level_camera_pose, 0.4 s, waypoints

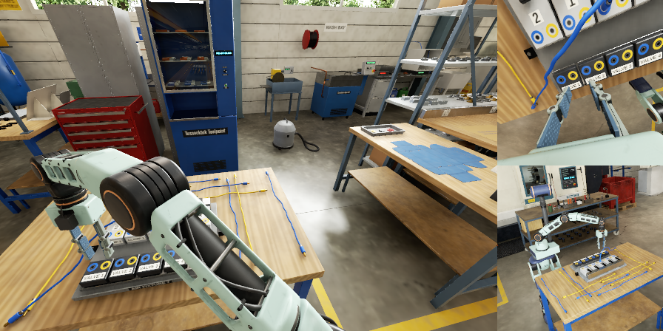R -449 525 331, 2 99 -15, 100 -1 9, 44. Base. Head -12 33. Camera 670, 0 55 83, 100 0 0
R388631333502599485600499509044 B500500500 E500500

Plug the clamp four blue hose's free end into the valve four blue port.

R365637321487594469594501465044
